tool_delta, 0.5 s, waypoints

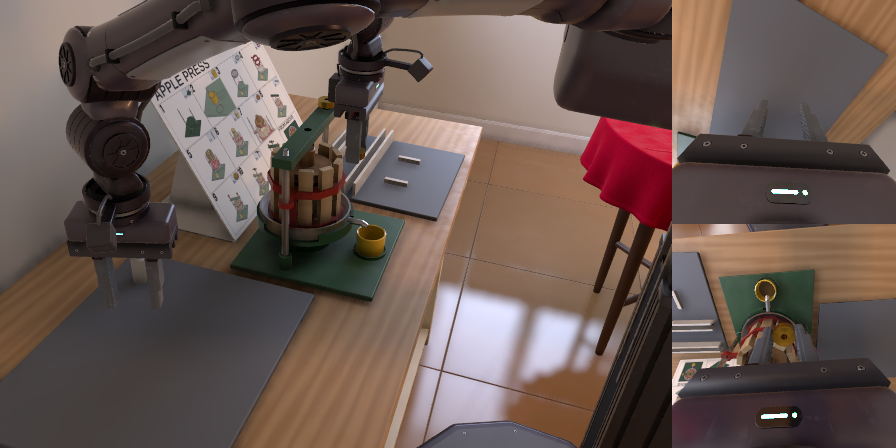R 53 438 882, 0 100 0, -28 0 -96, 29. L -218 499 588, 0 100 0, -100 0 -2, 42. Base. Camera 663, 3 55 84, 100 -5 0

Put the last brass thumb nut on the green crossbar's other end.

R439539465500499460495 L500500500500500501500 B500500500
